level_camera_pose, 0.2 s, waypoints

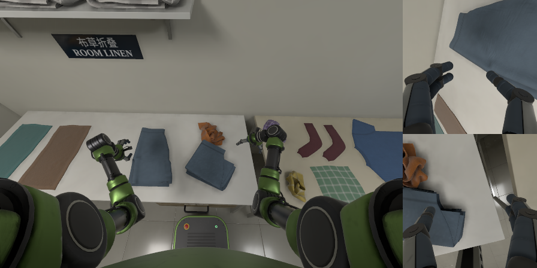R 310 801 457, 0 99 12, 95 3 -31, 126, tips 0 -74 145, 12 73 146, -12 74 146. L -458 781 433, 0 77 64, 26 62 -74, 61, tips 0 39 145, 12 -38 147, -12 -38 146. Base. Head 0 55. Camera 1782, 0 82 57, 100 0 0
R578700364500599512595503469126t500500500i500500500m500500500 L386695358500577564526562426061t500500500i500500500m500500500 B500500500 E500500

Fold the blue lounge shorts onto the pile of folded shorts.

R564700372500600509594503466126 Li500500501 E499500
